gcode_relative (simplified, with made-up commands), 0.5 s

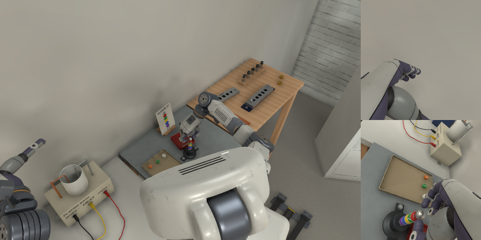R 413 -557 113, -1 0 -100, 45 89 -1, 12, tips 17 28 106, 17 67 108, 6 44 74, -10 40 66, -21 40 59. L 556 24 621, 51 -86 -3, -85 -50 -16, 96, tips 15 12 123, 21 -106 124, 4 -106 125, -13 -107 122, -28 -104 102. Base. Camera 22 145 1098, 37 -58 -73, -85 -53 0

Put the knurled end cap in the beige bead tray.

T1 G91 G1 X-2.3 Y-2.4 Z-0.1 A-0.3 B0.0 C-54.2 S12.4
T1 M100 (little) -0.4 -1.1 0.8
